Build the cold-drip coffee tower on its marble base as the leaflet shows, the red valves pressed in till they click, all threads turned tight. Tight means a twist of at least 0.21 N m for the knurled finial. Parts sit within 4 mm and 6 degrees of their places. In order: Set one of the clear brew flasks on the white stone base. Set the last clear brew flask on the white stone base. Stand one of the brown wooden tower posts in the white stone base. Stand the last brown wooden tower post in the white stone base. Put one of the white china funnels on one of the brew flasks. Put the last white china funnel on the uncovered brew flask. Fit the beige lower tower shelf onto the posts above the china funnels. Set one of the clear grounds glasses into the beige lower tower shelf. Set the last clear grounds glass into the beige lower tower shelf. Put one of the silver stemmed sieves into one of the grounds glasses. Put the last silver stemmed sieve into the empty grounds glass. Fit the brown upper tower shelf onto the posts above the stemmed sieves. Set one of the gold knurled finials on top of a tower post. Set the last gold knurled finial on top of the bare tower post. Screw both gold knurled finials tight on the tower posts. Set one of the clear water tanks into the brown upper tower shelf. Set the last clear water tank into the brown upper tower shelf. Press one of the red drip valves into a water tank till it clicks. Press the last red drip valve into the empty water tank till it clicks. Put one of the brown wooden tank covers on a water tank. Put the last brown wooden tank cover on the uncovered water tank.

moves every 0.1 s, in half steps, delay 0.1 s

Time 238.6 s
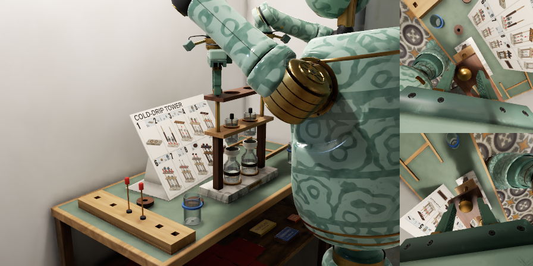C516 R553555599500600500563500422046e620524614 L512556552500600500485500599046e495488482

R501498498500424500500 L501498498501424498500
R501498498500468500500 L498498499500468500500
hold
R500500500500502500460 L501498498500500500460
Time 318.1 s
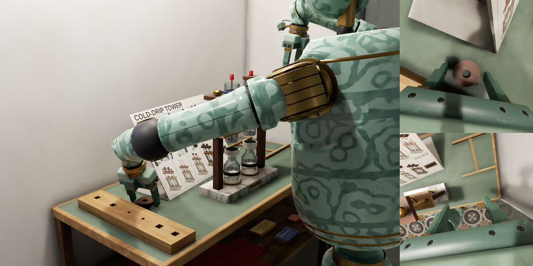C516 R583549632487598511565500576071e655523608 L457639540515594531590500457076e473563458

L501498498500500500460
L500498500500500500460
L500500500500500500490
L500500500500500500490
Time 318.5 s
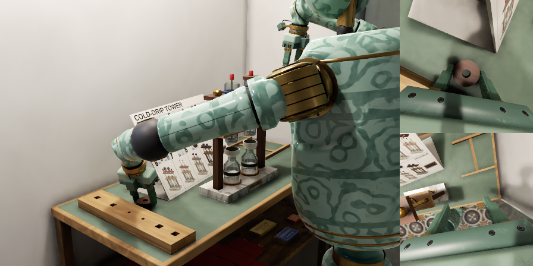C516 R583549632487598511565500576071e655523608 L457639540515594531590500457053e473563458

L501500498500500500490
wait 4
L500488500
L502474501
L504452502
L510434503
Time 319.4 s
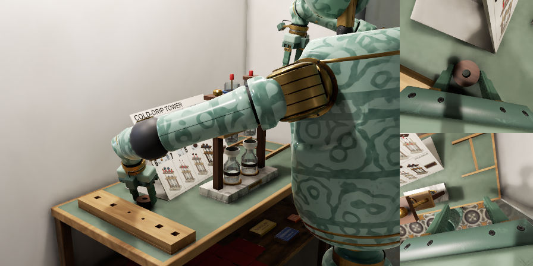C516 R583549632487598511565500576071e655523608 L457636540515594531590500457053e472562458

L515412506500498500500e484450487
L519400510498494499500e485440490
L525394513498490499500
L529394518498488499500
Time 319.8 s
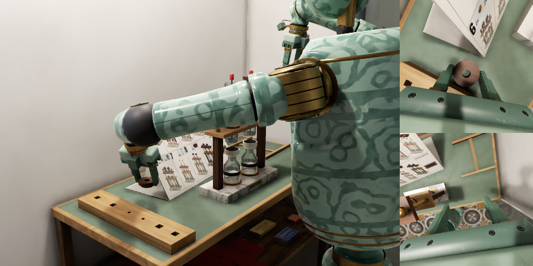C516 R583549632487598511565500576071e655523608 L459619541513594531591501459053e469552455

L534394522496484500500
L539398525496480500500
L545402530496476500500
L551406536494472499500
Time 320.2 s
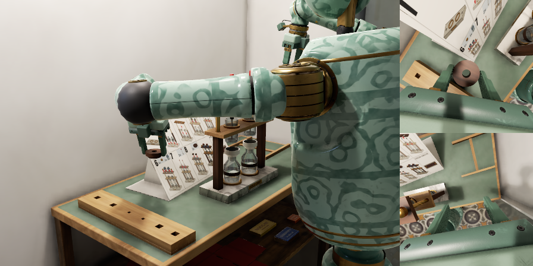C516 R583549632487598511565500576071e655523608 L466598545509595530595500470053e468540456

L554410535494470499500e512426542
L558412535496468500500
L561412534496466500500
L565414532496468498500
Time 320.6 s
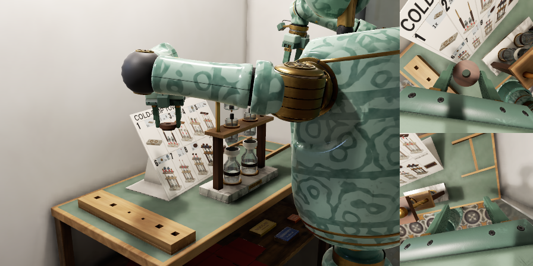C516 R583549632487598511565500576071e655523608 L477579552502596527600500492053e470525464

L566416530498468499500
L569418527500468500500
L574420523501468498500
L576420519503468499500
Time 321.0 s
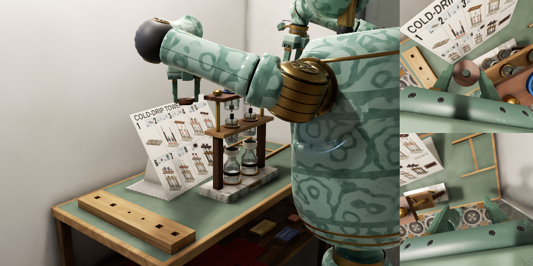C516 R583549632487598511565500576071e655523608 L490561559495597525599501516053e477510473

L578424516504468500500
L579428512506470501500
L576438506506474501500
L572446504508476502500
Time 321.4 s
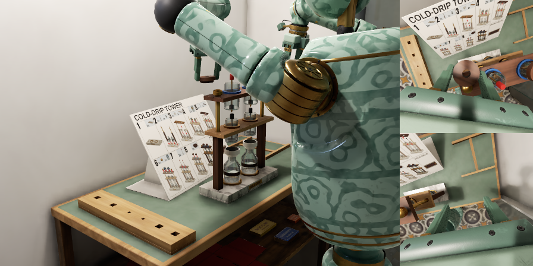C516 R583549632487598511565500576071e655523608 L507545562489596526592500539053e488495479

L569460507508478502500
L565474509506480501500
L547494509504486502500
L528508508
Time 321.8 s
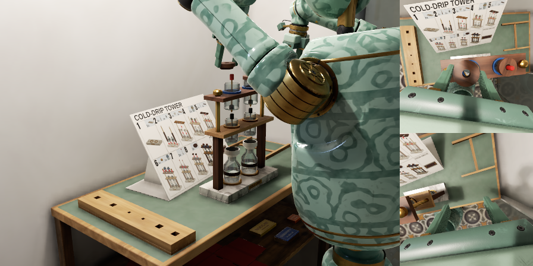C516 R583549632487598511565500576071e655523608 L523536564481594529584500555053e501483483

L510510503
L503504499501500498500
hold
hold
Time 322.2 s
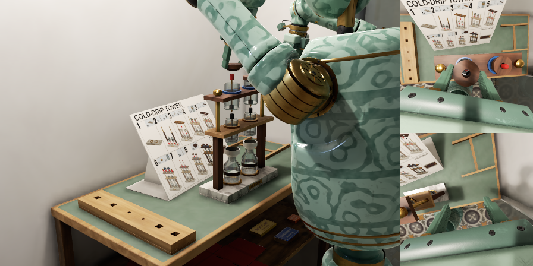C516 R583549632487598511565500576071e655523608 L525538565481594529583500556053e502484484

L498500504
L494502508
L494508508
L497512505
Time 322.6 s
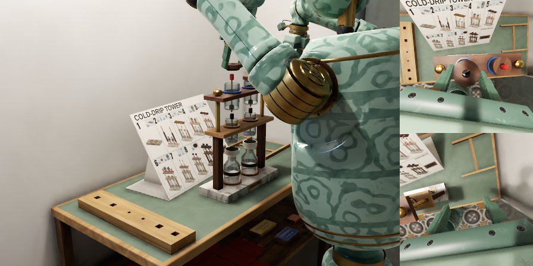C516 R583549632487598511565500576071e655523608 L524538565481594529583499556053e501484485

L499514502
L500512500
L500514500
L500518500
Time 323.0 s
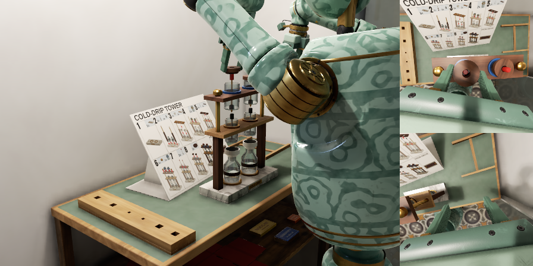C516 R583549632487598511565500576071e655523608 L524541566481594529583499556053e501486486

L501524498
L501528498
L501524498
L501516498
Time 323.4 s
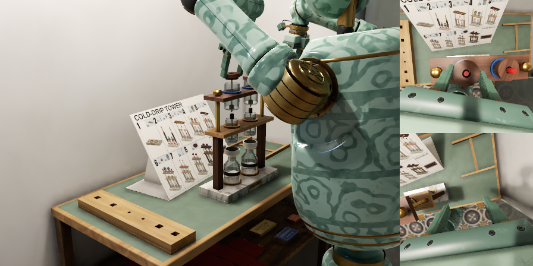C516 R583549632487598511565500576071e655523608 L524546566481594529583500556053e500487487

L500512500
L500510500
L501510498
L501508498
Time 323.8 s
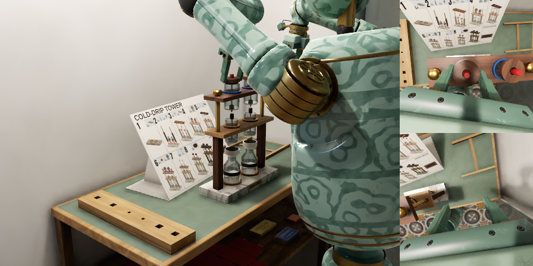C516 R583549632487598511565500576071e655523608 L524549566481594529583499556053e499489487

L500504500
hold
hold
L500502500500500500520
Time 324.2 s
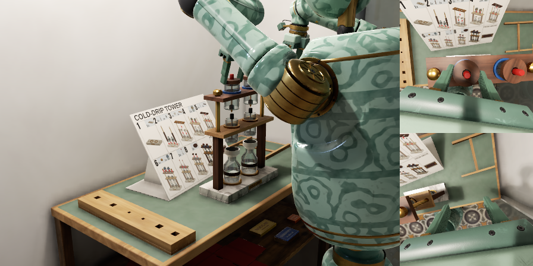C516 R583549632487598511565500576071e655523608 L524550566481594529583500556053e499489487

hold
hold
hold
hold
L501490498
